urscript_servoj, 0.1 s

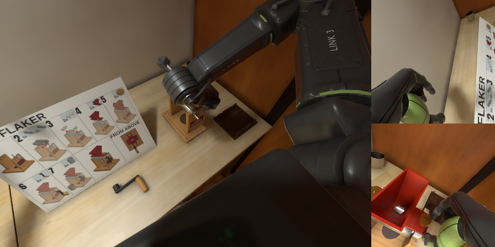R joints 110 42 -123 132 -107 101 -6, 382 -251 987, 18 2 -98, 14 -99 1, 17, tips 15 25 124, 15 70 126, 7 44 74, -10 40 66, -22 39 59. L joints 100 54 -86 79 104 -68 -19, 578 281 1131, 1 1 -100, -74 68 0, 25, tips 15 -19 125, 15 -74 125, 7 -43 74, -10 -41 66, -21 -39 60. Torso joints 463. Base. Head -29 56. Camera 86 -35 1420, 49 -27 -83, -49 -87 0
servoj([1.9286, 0.7266, -2.1518, 2.3029, -1.8679, 1.7665, -0.1124]) # right
rq_move(211) # right
set_thumb([0.015, 0.025, 0.124]) # right
set_index([0.015, 0.070, 0.126]) # right
set_middle([0.007, 0.044, 0.074]) # right
set_ring([-0.010, 0.040, 0.066]) # right
set_little([-0.022, 0.039, 0.059]) # right
servoj([1.7476, 0.9423, -1.4966, 1.3701, 1.8154, -1.1799, -0.3232]) # left
rq_move(190) # left
set_thumb([0.015, -0.019, 0.125]) # left
set_index([0.015, -0.074, 0.125]) # left
set_middle([0.007, -0.043, 0.074]) # left
set_ring([-0.010, -0.041, 0.066]) # left
set_little([-0.021, -0.039, 0.060]) # left
set_torso([0.463])
set_base([0.000, 0.000, 0.0000])
set_head([-0.5070, 0.9786])

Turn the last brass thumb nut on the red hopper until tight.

servoj([1.9457, 0.7964, -2.1791, 2.2871, -1.9105, 1.7480, -0.1931]) # right
rq_move(215) # right
set_index([0.015, 0.066, 0.125]) # right
set_little([-0.021, 0.039, 0.059]) # right
servoj([1.7460, 0.9372, -1.4969, 1.3609, 1.8164, -1.1802, -0.3270]) # left
rq_move(191) # left
set_middle([0.006, -0.044, 0.074]) # left
set_ring([-0.010, -0.041, 0.065]) # left
set_little([-0.021, -0.039, 0.059]) # left
set_base([0.000, 0.000, 0.0005])
